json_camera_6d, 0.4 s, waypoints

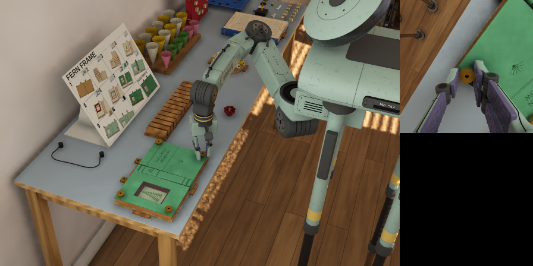R 10 64 1773, -1 77 63, -97 14 -18, 22. Base. Camera 1220, 1 -77 -63
{"arm": {"position": [0.010, 0.064, 1.773], "rotation": [0.229, 0.618, -0.752, -0.973, 0.136, -0.185], "gripper": 0.022}, "base": [0.000, 0.000, 0.000]}

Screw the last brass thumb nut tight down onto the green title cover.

{"arm": {"position": [0.009, 0.064, 1.773], "rotation": [0.310, 0.605, -0.733, -0.951, 0.188, -0.247], "gripper": 0.032}, "base": [0.000, 0.000, 0.000]}
